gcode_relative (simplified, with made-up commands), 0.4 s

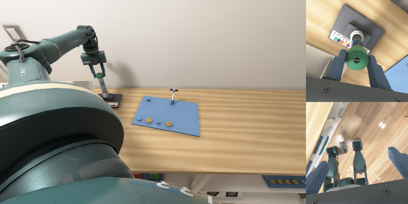R 372 -188 396, 0 0 -100, 0 -100 0, 110. L 308 720 197, 0 -1 -100, 89 -46 0, 39. Base. Head 46 42. Camera 87 60 556, 52 54 -67, 72 -69 0

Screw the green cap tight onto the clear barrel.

T2 G91 G1 X-0.3 Y-1.2 Z-0.3 A0.3 B-0.4 C-46.3 S28.9
